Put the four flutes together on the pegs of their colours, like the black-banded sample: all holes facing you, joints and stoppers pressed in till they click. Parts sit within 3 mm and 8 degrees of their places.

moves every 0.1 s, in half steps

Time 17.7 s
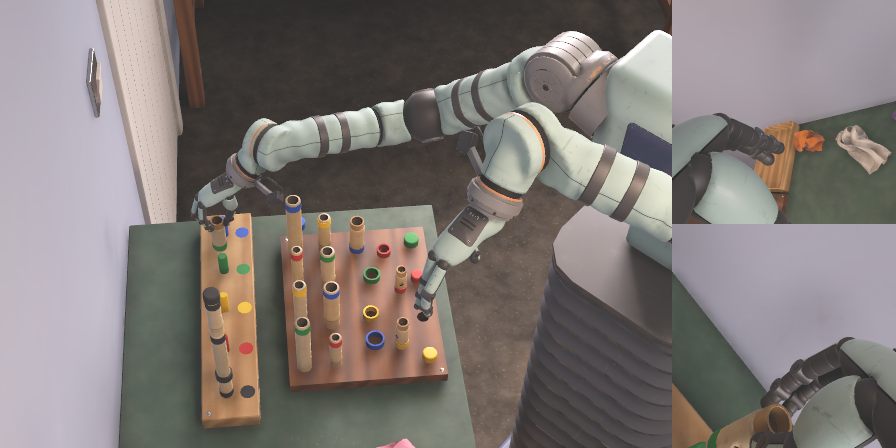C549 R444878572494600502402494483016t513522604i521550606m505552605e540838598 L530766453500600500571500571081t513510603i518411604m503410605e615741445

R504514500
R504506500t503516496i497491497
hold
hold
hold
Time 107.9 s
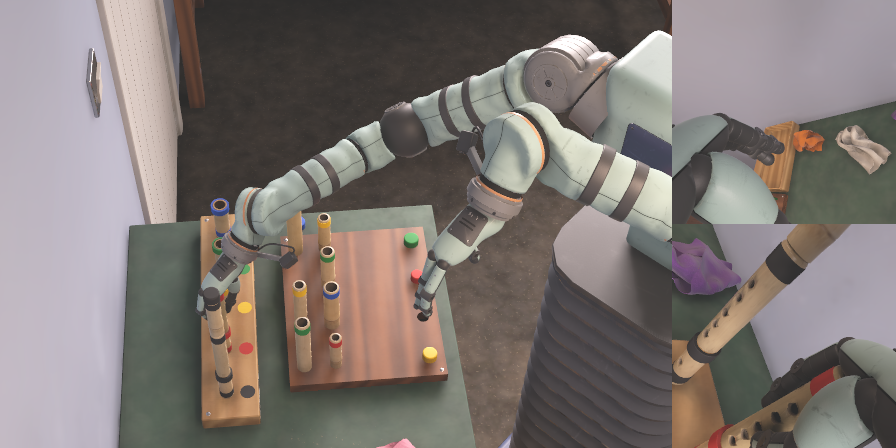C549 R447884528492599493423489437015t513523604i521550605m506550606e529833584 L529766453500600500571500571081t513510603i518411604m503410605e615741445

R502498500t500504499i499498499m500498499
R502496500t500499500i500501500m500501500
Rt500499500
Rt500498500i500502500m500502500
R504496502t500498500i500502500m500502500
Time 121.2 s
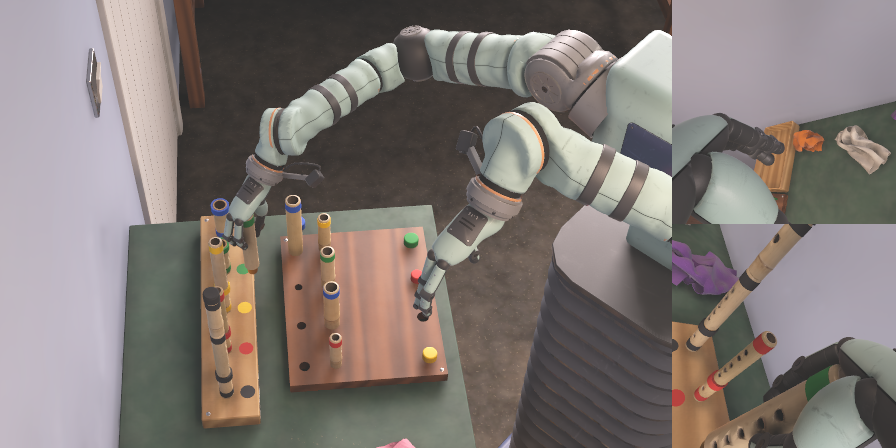C549 R458861553496600496426495433020t513521604i521554605m505554605e535815614 L529766453500600500571500571081t513510603i518411604m503410605e615741445

R440462591
R442470587
R459504563
R479536536
R492542516502502500500
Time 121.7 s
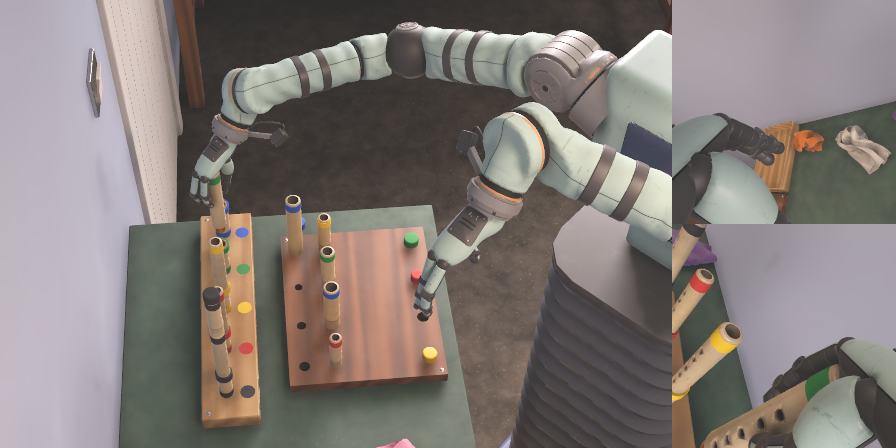C549 R445859572496600496426494433020t513521604i521554605m505554605e532814612 L529766453500600500571500571081t513510603i518411604m503410605e615741445

R500532504
R504520498
R506512498t502516496
hold
hold
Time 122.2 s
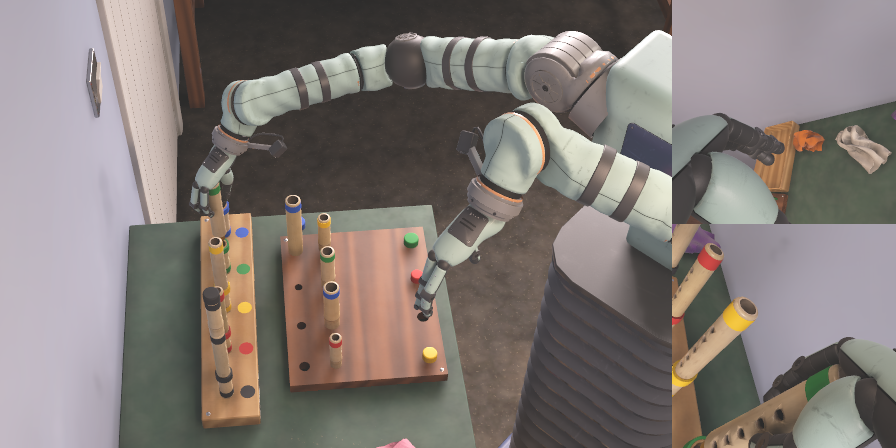C549 R444866573496600497425495434020t513521604i521554605m505554605e532817610 L530766453500600500571500571081t513510603i518411604m503410605e615741445

hold
R502502500500506502500
R504508500500512502500
R504510500498510502500
R504510500
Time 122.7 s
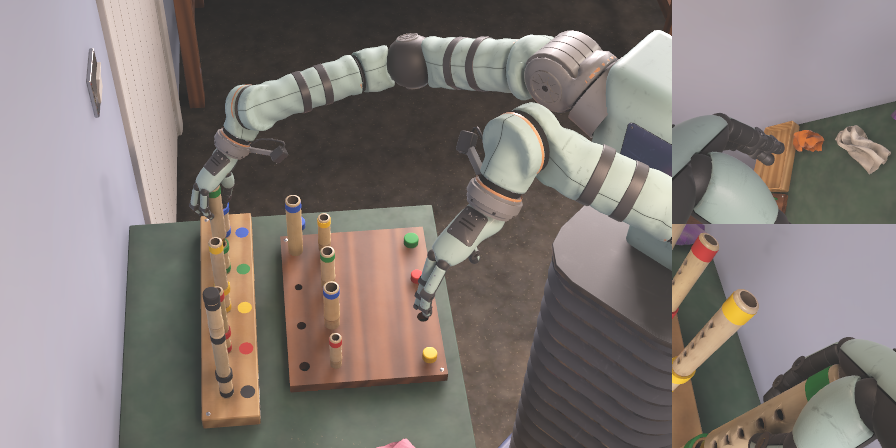C549 R444868573495600497421494438020t513521604i521554605m505554605e533818611 L529766453500600500571500571081t513510603i518411604m503410605e615741445

R504512500
R504514498
R504518498
R502520500
R502522502
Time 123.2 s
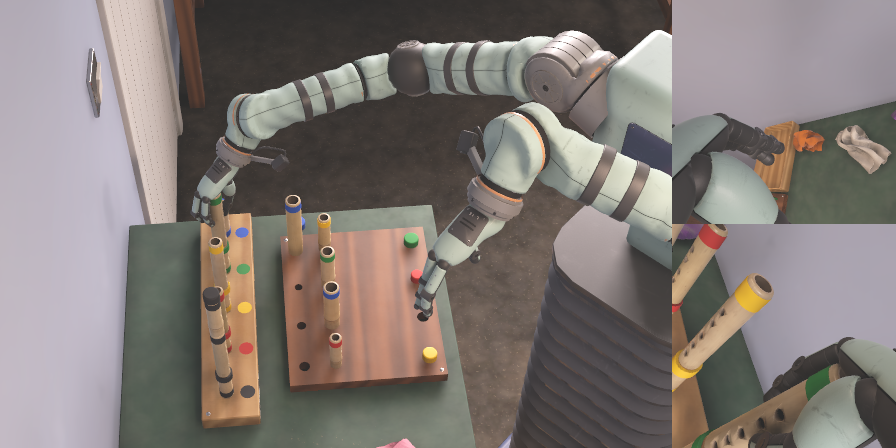C549 R444873573495600496421493439020t513521604i521554605m505554605e533821609 L530766453500600500571500571081t513510603i518411604m503410605e615741445

R500522502
R498520504
R500520504
R502510502
R504500500
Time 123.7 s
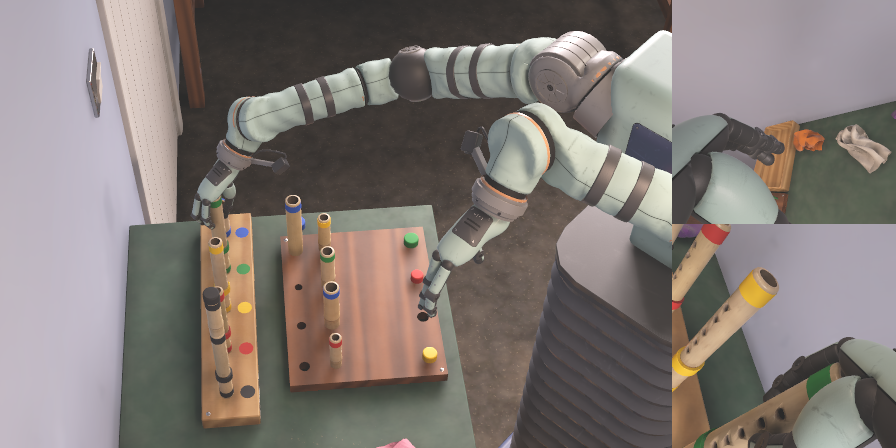C549 R444874573494600496421493439019t513521604i521553605m505553605e533822607 L531766453500600500571500571081t513510603i518411604m503410605e615741445

R504498500
hold
hold
hold
R504498500t501512497i499494498m500495498
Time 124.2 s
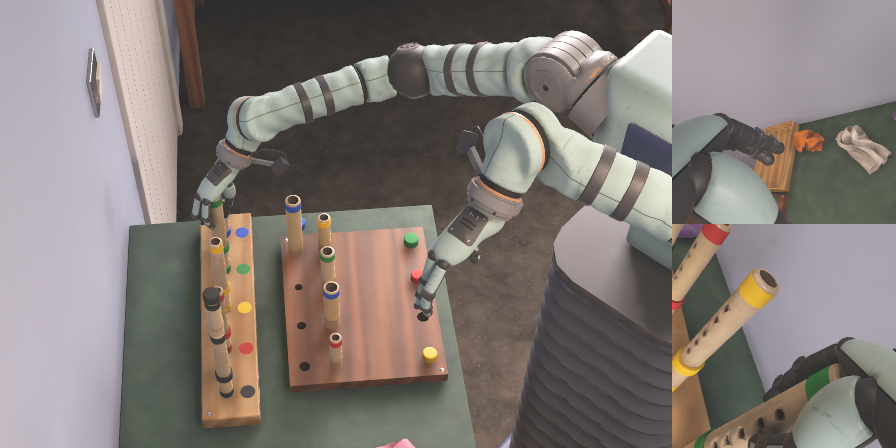C549 R444874573495600496421493439020t513521604i521553605m505553605e533821608 L530766453500600500571500571081t513510603i518411604m503410605e615741445

Rt500504499i499498499m500498499
R502496502t500499500i500501500m500501500
Rt500499500i500501500m500501500
Rt500498500i500502500m500502500
R504496500t500498500i500502500m500502500
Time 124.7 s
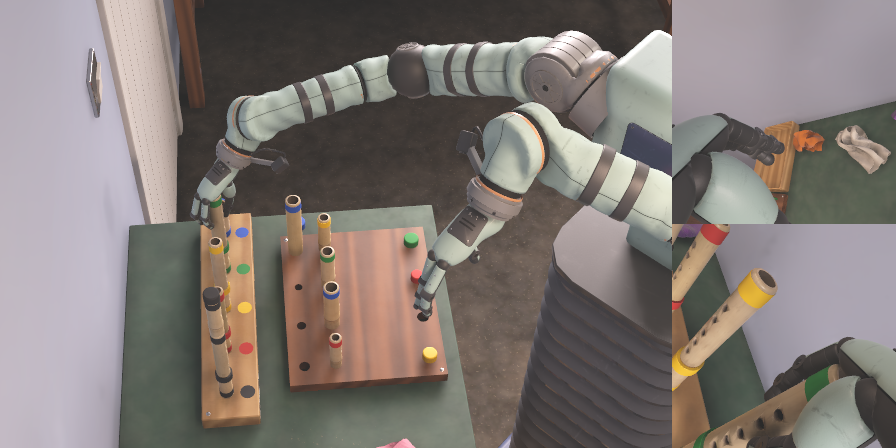C549 R444874573495600496421494439025t513518605i521556605m505556605e533821608 L530766453500600500571500571081t513510603i518411604m503410605e615741445

R504492500t500495500i500506500m500507500
R504484500t500491500i500511500m500512500
R504460500t500487500i499516500m500516500
R504434500t500491500
R504404500
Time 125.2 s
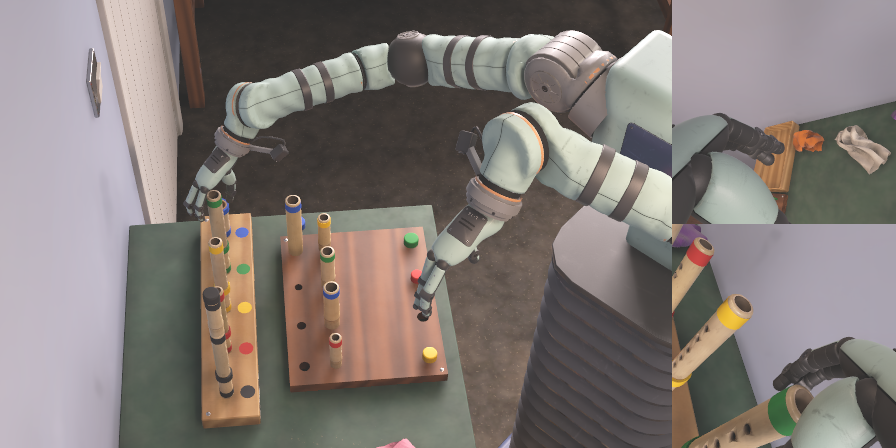C549 R444864573495600497421494439053t513506605i520572605m505572606e533817611 L529766453500600500571500571081t513510603i518411604m503410605e615741445

R514392504500498500500
R552430517500496498500e529464551
R591484530500494498500e563488569
R611520540500492498500e583504570
R615540542502492496500e589514560
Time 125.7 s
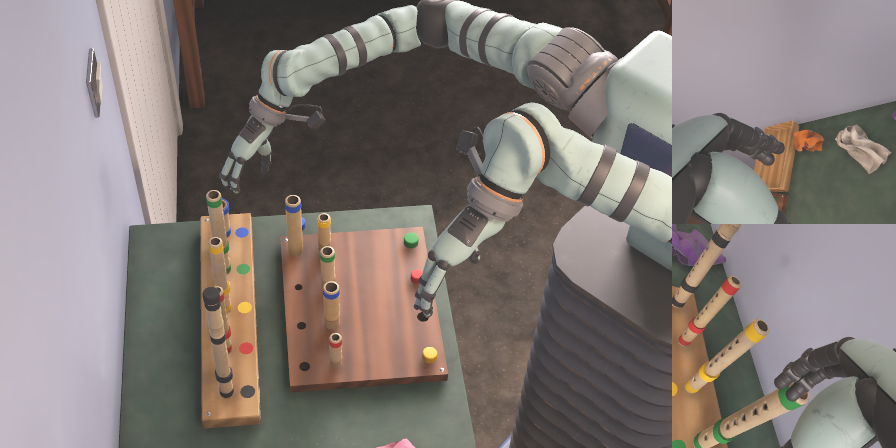C549 R463855580495600497424495435056t513505605i520574605m505574605e545809627 L530765453500600500571500571081t513510603i518411604m503410605e615741445

R605558538502492496500
R587570530500494498500
R552568517500496498500
R520556506
R506532500
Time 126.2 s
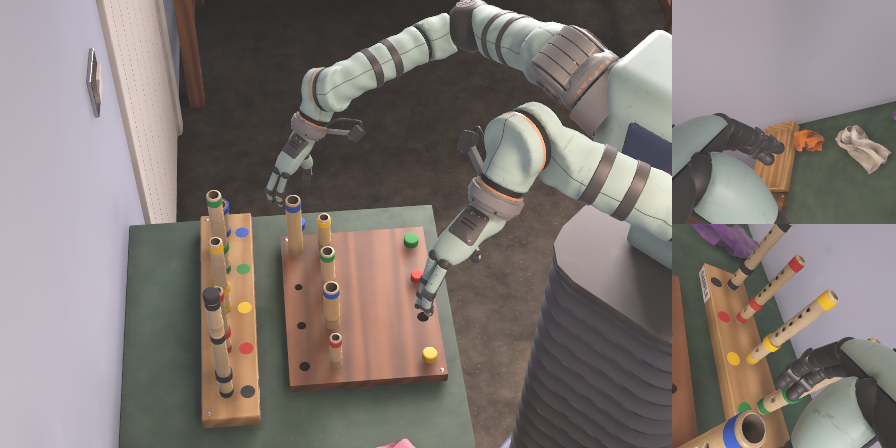C549 R478872585497600498427496432056t513505605i520574605m505574605e561817633 L530766453500600500571500571081t513510603i518411604m503410605e615741445

hold
hold
hold
hold
hold
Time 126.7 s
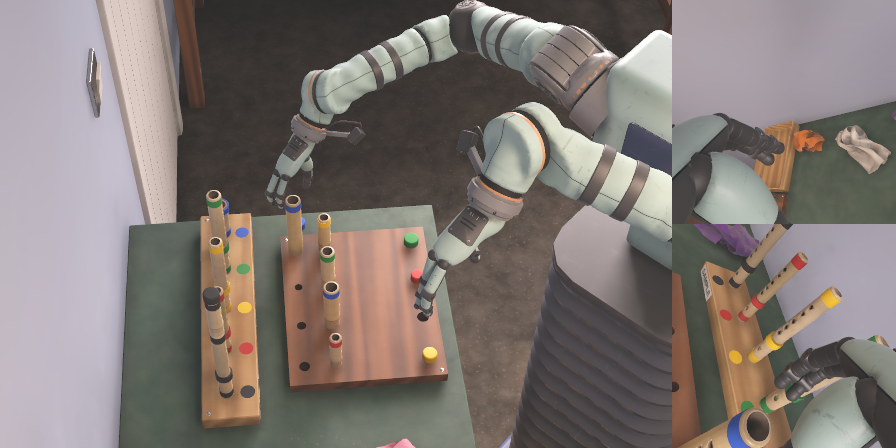C549 R479873585497600498427496432056t513505605i520574605m505574605e561818633 L530766453500600500571500571081t513510603i518411604m503410605e615741445

R502522500t500505500i500495500m500495500
R500550498
R500570498i500495500m500495500
R502580500t500504500i500495500m500495500
R504566500t500504500i500495500m500495500
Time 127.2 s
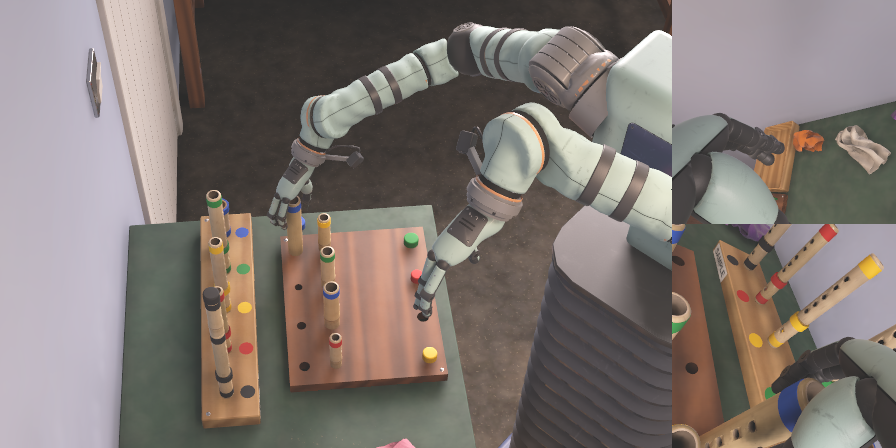C549 R478890585498600497427497432043t513511605i520567605m505567606e561827628 L529766453500600500571500571081t513510603i518411604m503410605e615741445

R504540500t500504500i500495500m500494500
R504516500t500504500i500495500m500494500
Rt500504500i500495500m500494500
R504502502t500504500i500495500m500494500
Rt500504500i500495500m500494500
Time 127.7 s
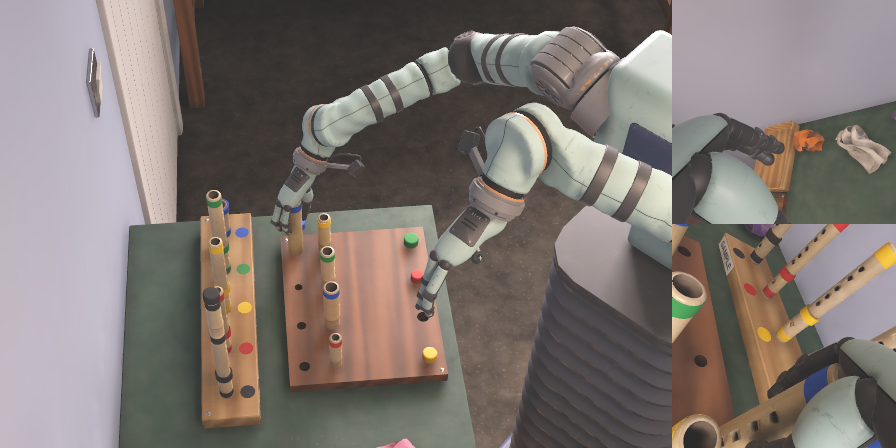C549 R478893585497600497427496432029t513517605i520559605m505558606e561830625 L530766453500600500571500571081t513510603i518411604m503410605e615741445

Rt500505500i500495500m500494500
Rt500505500i500495500m500499500
Rt499500500i500495500m500500499
Rt500505499i500498499m500496498
Rt500511498i499496499m500493498
R504498502t501516496i499494498m500490497
R504472502t501516496i499493498
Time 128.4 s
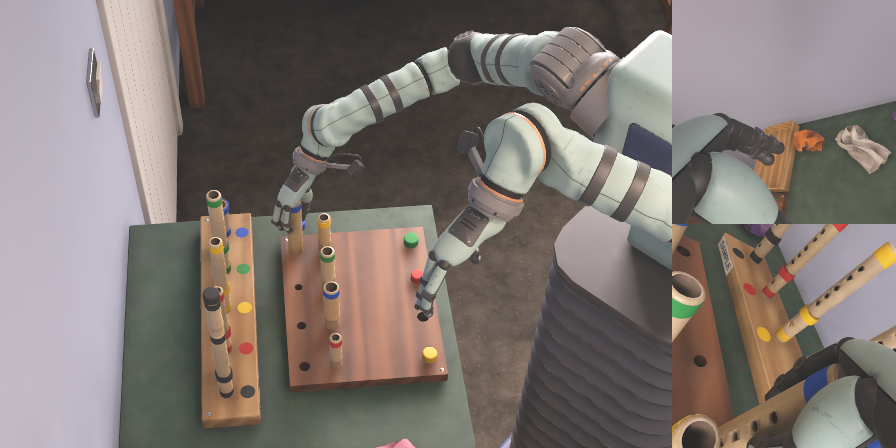C549 R478893585497600497427496432023t513520605i520555605m506556606e562830625 L530766453500600500571500571081t513510603i518411604m503410605e615741445

R496440502t501516496i499492498m499490497
R470416511e474462512
R442404517m499490496
R422404521
R410408526500502500500
